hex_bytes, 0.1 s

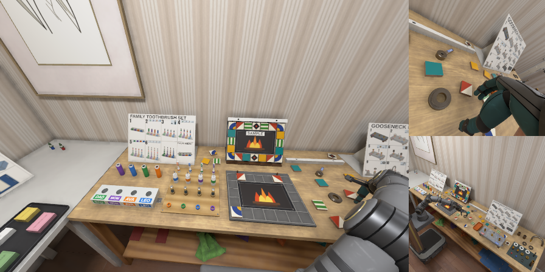R 652 533 336, 1 100 1, 83 -1 56, 53, tips 12 7 105, 18 72 105, 4 72 106. Base. Camera 616, 0 55 83, 100 0 0

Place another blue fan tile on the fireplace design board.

6C781D81880C7FB733561800800800800800800800800800800800800
